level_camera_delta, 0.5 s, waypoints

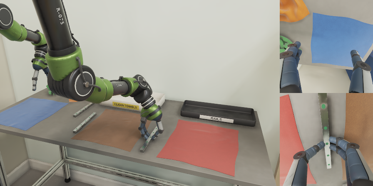R 45 549 871, -1 100 0, -92 -1 38, 9, tips 0 -12 144, 12 14 146, -12 14 146. L -541 427 1226, 0 100 0, -27 0 -96, 126, tips 0 75 145, 12 -74 147, -12 -74 147. Base. Camera 566, 0 37 93, 100 0 0

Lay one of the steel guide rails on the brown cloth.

R498484502500501499491t500526486i500475488m500475488 L500500500500500500500
